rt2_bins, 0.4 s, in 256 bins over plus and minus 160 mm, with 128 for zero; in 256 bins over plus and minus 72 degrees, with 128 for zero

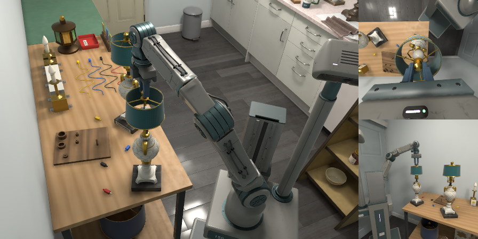R -43 -447 519, 0 0 -100, 72 69 0, 22. Base. Camera 798 -111 1204, -72 -17 -67, -28 96 5

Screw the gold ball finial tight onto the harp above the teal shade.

0 128 128 128 129 128 95 255 128 128 128
